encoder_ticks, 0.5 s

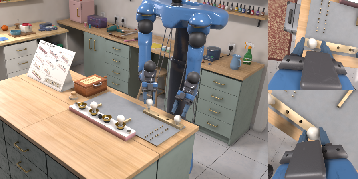R joints -44 20 111 0 -107 0, 446 142 90, 29 28 -92, 70 -71 0, 43. L joints 30 1 137 17 -107 -21, 447 359 102, 55 0 -83, -1 -100 0, 58. Torso joints 658. Base. Camera 1858 1199 999, -69 -58 -43, -66 75 4
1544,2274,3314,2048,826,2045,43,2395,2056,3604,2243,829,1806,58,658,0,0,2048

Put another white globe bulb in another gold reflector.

1686,2324,3322,2110,762,1939,36,2393,2052,3605,2241,837,1804,58,658,0,0,2048
